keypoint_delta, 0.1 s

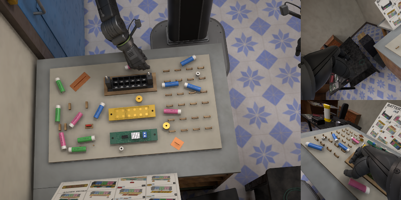R -87 1305 596, 36 92 13, 33 0 -94, 13, tips 13 21 104, 13 57 105, 5 37 63, -9 34 56, -18 33 50. L 379 1015 464, 0 100 -1, -7 1 100, 13, tips 13 -21 105, 13 -58 105, 5 -36 63, -8 -34 56, -18 -33 50. Base. Camera 1364, -5 95 32, 100 6 0

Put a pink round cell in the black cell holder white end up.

R490498500498501503501501495t499499500i500500500m500500500r500500500l501500499 L500500500t500500500i500500500m500500500r500500500l500500500 B500500500
